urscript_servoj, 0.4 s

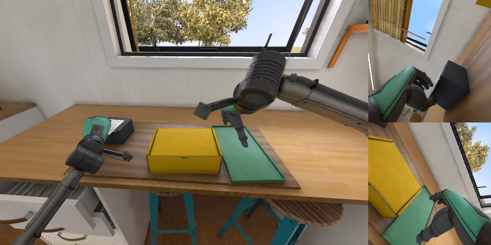R joints 96 47 -68 122 53 -102 47, 498 -154 168, 12 -33 -94, 98 18 6, 95, tips 15 -8 124, 21 102 126, 4 103 125, -13 103 121, -28 101 104. L joints 20 32 -11 118 -24 -55 27, 610 323 90, 64 50 -59, -71 10 -69, 24, tips 15 -27 124, 21 -66 125, 4 -66 125, -12 -67 122, -27 -69 110. Torso joints 225. Base. Head 0 22. Camera 159 0 399, 86 0 -51, 0 -100 0
servoj([1.6675, 0.8203, -1.1801, 2.1300, 0.9303, -1.7836, 0.8158]) # right
rq_move(2) # right
set_thumb([0.015, -0.008, 0.124]) # right
set_index([0.021, 0.102, 0.126]) # right
set_middle([0.004, 0.103, 0.125]) # right
set_ring([-0.013, 0.103, 0.121]) # right
set_little([-0.028, 0.101, 0.104]) # right
servoj([0.3500, 0.5513, -0.1986, 2.0665, -0.4254, -0.9559, 0.4634]) # left
rq_move(191) # left
set_thumb([0.015, -0.027, 0.124]) # left
set_index([0.021, -0.066, 0.125]) # left
set_middle([0.004, -0.066, 0.125]) # left
set_ring([-0.012, -0.067, 0.122]) # left
set_little([-0.027, -0.069, 0.110]) # left
set_torso([0.225])
set_base([0.000, 0.000, 0.0000])
set_head([-0.0014, 0.3922])

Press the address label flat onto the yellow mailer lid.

servoj([1.6989, 0.7143, -1.2284, 2.0343, 0.9618, -1.8334, 0.8424]) # right
set_thumb([0.015, -0.008, 0.125]) # right
set_little([-0.028, 0.102, 0.104]) # right
servoj([0.3521, 0.5555, -0.1950, 2.0735, -0.4151, -0.9624, 0.4577]) # left
rq_move(213) # left
set_thumb([0.015, -0.031, 0.124]) # left
set_index([0.021, -0.062, 0.125]) # left
set_middle([0.004, -0.061, 0.125]) # left
set_ring([-0.012, -0.062, 0.122]) # left
set_little([-0.027, -0.063, 0.110]) # left
set_head([-0.0030, 0.3932])
